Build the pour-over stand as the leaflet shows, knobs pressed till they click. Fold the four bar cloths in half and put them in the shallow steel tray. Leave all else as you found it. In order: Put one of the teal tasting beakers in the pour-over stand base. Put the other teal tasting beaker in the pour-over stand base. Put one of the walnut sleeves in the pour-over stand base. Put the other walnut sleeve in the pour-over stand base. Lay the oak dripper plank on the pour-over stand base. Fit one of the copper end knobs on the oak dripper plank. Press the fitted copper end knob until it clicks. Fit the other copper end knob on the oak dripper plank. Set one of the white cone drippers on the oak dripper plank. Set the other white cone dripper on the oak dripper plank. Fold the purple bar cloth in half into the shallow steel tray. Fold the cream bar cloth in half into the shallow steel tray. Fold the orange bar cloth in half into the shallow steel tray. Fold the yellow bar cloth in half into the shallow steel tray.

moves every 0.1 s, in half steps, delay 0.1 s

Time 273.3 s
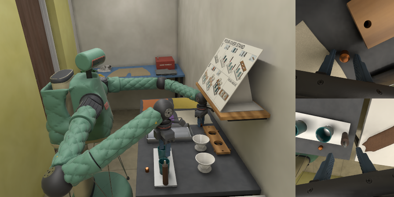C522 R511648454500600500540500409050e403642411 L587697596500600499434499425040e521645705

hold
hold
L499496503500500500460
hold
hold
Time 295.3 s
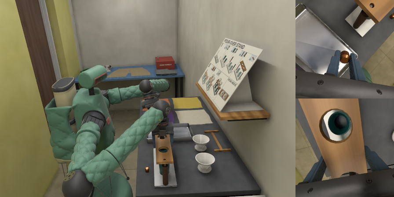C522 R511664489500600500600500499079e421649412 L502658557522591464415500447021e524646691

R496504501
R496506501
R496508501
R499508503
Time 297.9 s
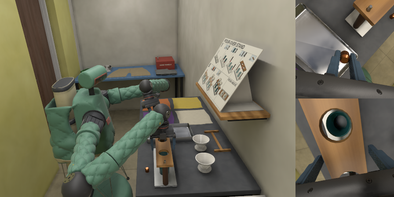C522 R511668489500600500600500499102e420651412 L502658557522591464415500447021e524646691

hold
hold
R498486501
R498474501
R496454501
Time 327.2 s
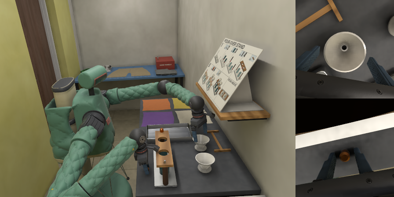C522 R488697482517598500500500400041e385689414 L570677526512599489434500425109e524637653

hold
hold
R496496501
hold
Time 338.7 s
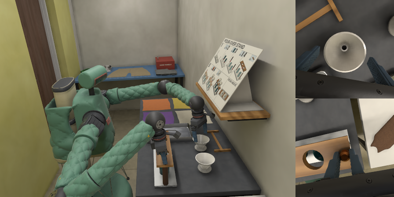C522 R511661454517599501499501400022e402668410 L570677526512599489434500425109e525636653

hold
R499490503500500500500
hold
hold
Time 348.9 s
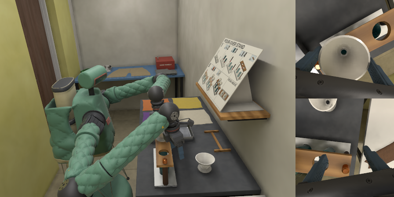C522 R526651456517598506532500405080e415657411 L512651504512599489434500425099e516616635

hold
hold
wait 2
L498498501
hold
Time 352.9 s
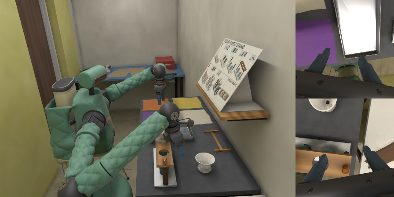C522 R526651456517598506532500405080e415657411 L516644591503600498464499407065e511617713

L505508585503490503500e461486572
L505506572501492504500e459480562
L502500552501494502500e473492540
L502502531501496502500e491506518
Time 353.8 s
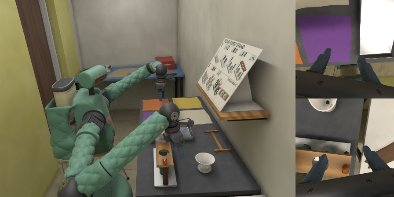C522 R526651456516598506532500405080e415657411 L517646610500600500472500404061e501615733

R512502511500492500508
R527510518500486500500
R542516526500478500516
R552522531500472500500
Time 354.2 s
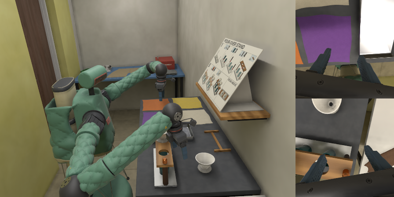C522 R530653458516598507539501408096e417655411 L517646610500600500472500404061e501615733

R558524536499468498506
R561532539499468498500e546458512
R559536539499470498504
R555542539499472498500
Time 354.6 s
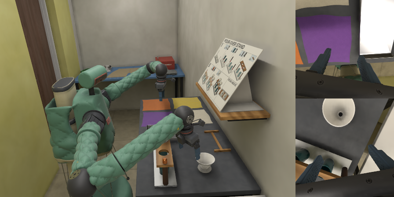C522 R543659465514598510558500419106e425649413 L518646610500600500472500404061e501615733

R556550541500474500503
R556550541500476500500e552462518
R556548541499478498500e556460522
R552538537499486498500e554462522
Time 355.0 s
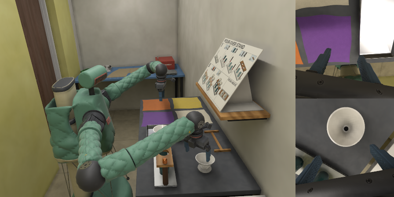C522 R555670473511599513573500431109e434642416 L518646610500600500472500404061e501615733

R546530531
R535518522
R521510514
R509502508
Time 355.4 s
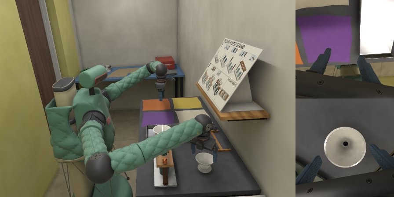C522 R564676479511599513575500434109e443636420 L518646610500600500472500404061e501615733

hold
hold
hold
R497498503
R499502503
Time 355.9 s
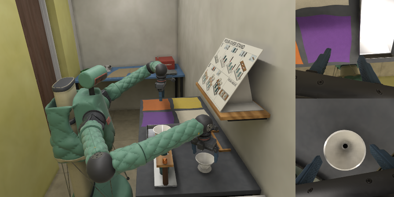C522 R565677479511598513575500434109e444635420 L517646610500600500472500404061e501615733

R499508504
R499512504
R500516506e511486507
R500518506e511484507
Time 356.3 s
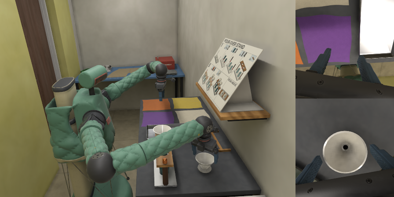C522 R565680480511599513575500434109e444636420 L518646610500600500472500404061e501615733

R500516506
R499516504
R501512502
R501506502
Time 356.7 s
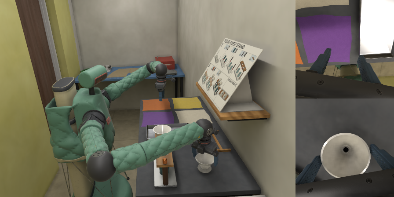C522 R566684481511599513575500434109e444634420 L517646610500600500472500404061e501615733

hold
R497496503
hold
hold
R498496501500500500495
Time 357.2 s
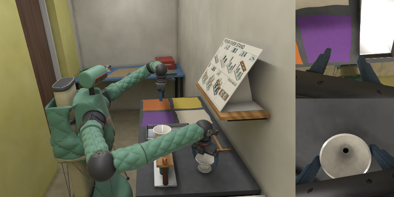C522 R566685481511599513575500434109e444634421 L517646610500600500472500404061e501615733

hold
hold
R497496503500500500495
hold
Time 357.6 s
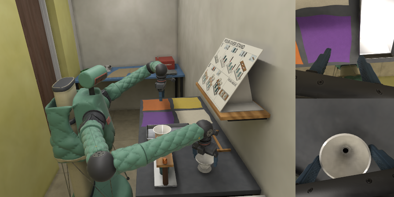C522 R566685481511599513575500434099e444634421 L517646610500600500472500404061e501615733

R499496503500500500495
R498496501
R498496501500500500495
hold
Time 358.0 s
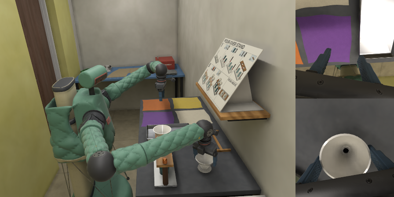C522 R566685481511598513575501434097e445634421 L517646610500600500472500404061e501615733

R498496501499500498495
hold
hold
R496488501
R494480500
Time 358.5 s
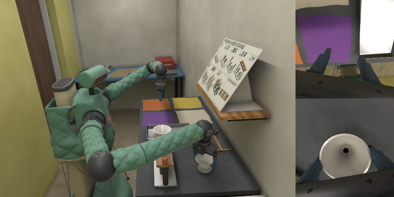C522 R566685481512598513575500434097e444634420 L517646610500600500472500404061e501615733

R487464498
R478452497
R465444495
R453442490
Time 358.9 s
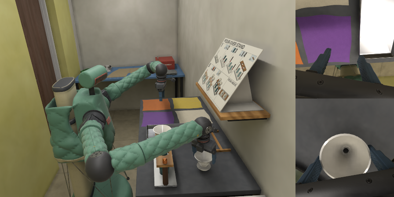C522 R564679480512598513575500434097e442634420 L518646610500600500472500404061e501615733

R451440491
R453438492
R460434494
R465430495e496500499
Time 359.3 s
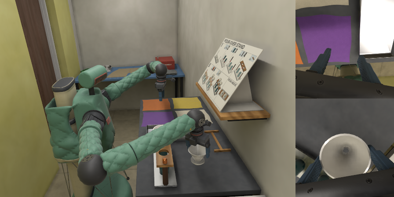C522 R554667478512598513575500434097e435636417 L517646610500600500472500404061e501615733

R465428497
R465432497
R457434497
R449444498
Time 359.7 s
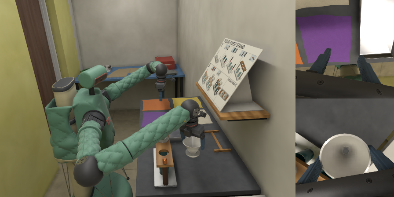C522 R548654476512598513575500434097e432636416 L518646610500600500472500404061e501615733

R438460497
R430474498
R427482501
R425486502
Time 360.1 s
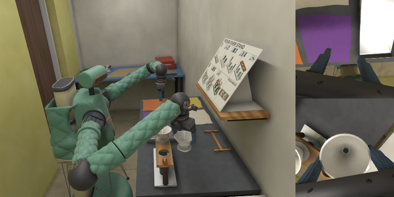C522 R536646476512598513575499434097e426640414 L517646610500600500472500404061e501615733

R423486502
R425488502
R433494501
R443500500
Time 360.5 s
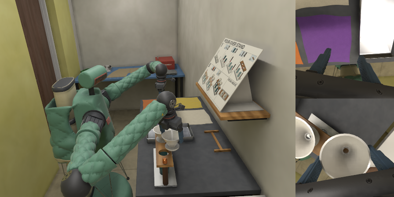C522 R520643475512598513575499434097e419649412 L517646610500600500472500404061e501615733

R458504501
R473506502
hold
hold
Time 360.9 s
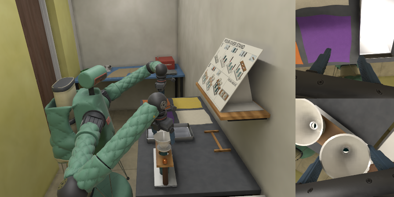C522 R512645475512598513575500434097e415657411 L517646610500600500472500404061e501615733

hold
R497498503
R496500501
R496504501
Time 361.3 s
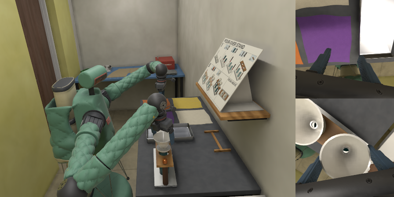C522 R511645475512598513575500434097e415657411 L518646610500600500472500404061e501615733

R498506501
R499508503
R497510503
R497512503
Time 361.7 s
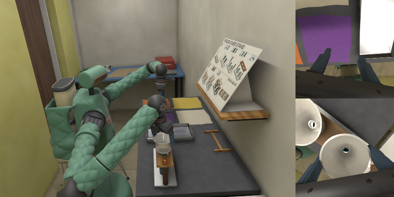C522 R511648475512598513575500434097e414658411 L517646610500600500472500404061e501615733

R496512501
R498512501
R499510503
R499506503
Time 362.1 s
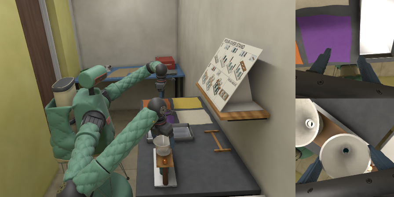C522 R511651475512598513575500434097e413661411 L517646610500600500472500404061e501615733

hold
hold
R497496503
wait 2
R498496501500500500513
hold
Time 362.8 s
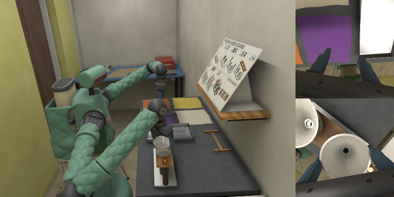C522 R511652475512598513575500434097e413661411 L517646610500600500472500404061e501615733

hold
hold
hold
hold
R496490501
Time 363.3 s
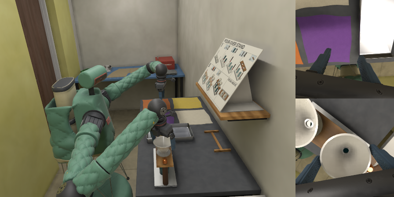C522 R511652475512598513575500434110e413661411 L517646610500600500472500404061e501615733

R496480499
R493464498
R493452498
R491446497
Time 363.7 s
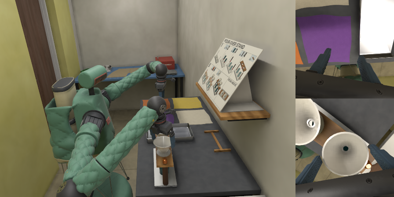C522 R511647475512598513575500434110e414660411 L517646610500600500472500404061e501615733

R492448494
R492460496
R495472497
R496486501
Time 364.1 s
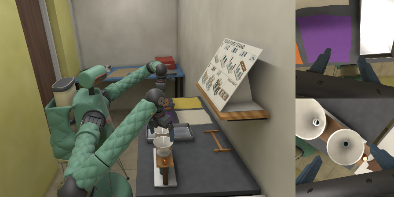C522 R510639473512598513575500434110e415655411 L517646610500600500472500404061e501615733

hold
R499496503
hold
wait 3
R497492503
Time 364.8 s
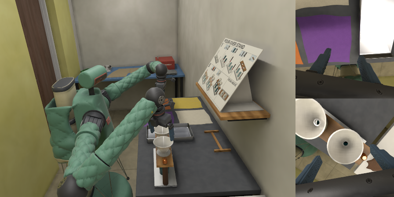C522 R510638473512598513575500434110e415654411 L517646610500600500472500404061e501615733

R497486503e503488501 Le507500496
R496480501e503480501 Le509496495
R496476501e502476499 L497500503e509494497
R497472503e503472501 Le509492497
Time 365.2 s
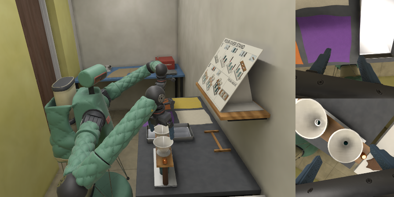C522 R510635473512598513575500434110e415652411 L518646610500600500472500404061e501614733

R499468503e504468501 Le509490497
R499464503e504464501 L498498501e511488496
R498460501e503460501 Le511486496
R496456501e503456501 Le511484496
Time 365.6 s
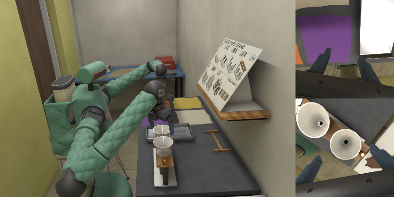C522 R510629473512598513575500434110e415647411 L518646610500600500472500404061e502611734

R496454501e503454501 Le510484499
R497452503e504452501 Le510484499
R499452503e504452501 Le509484497
R499450503e504450501 Le509484497
